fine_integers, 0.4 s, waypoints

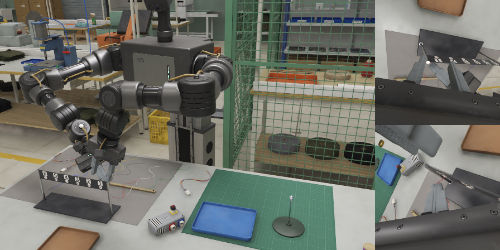R 492 66 910, 17 73 -67, 80 -50 -34, 0. L 531 99 972, 9 -30 -95, 27 -91 31, 44. Base. Camera 1154 894 1537, -75 -54 -38, -58 82 -3
49218,6624,90955,-21767,-10045,-6550,0,53099,9895,97188,28019,4035,636,4445,0,0,0

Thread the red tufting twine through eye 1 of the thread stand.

49541,7090,90929,-22858,-8111,-7370,0,53069,9920,97172,28018,4035,636,4445,0,1,1
